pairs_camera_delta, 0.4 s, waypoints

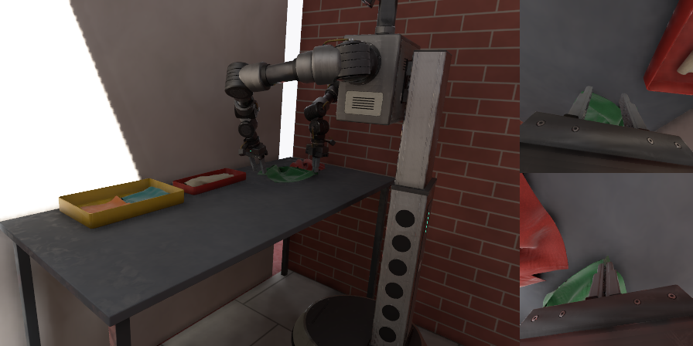R 271 -16 1775, -5 97 25, 59 23 -78, 2. L -2 -17 1610, 23 84 49, -70 -21 68, 49. Base. Camera 448, 4 -97 -25

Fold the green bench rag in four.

R: position x=+14 y=+2 z=-4 rotation rx=-0.2 ry=+3.9 rz=+1.0 grip=-2 | L: position x=+0 y=+0 z=+0 rotation rx=-0.4 ry=-0.6 rz=-0.2 | base forward=+0 left=+0 turn_left=+0.0
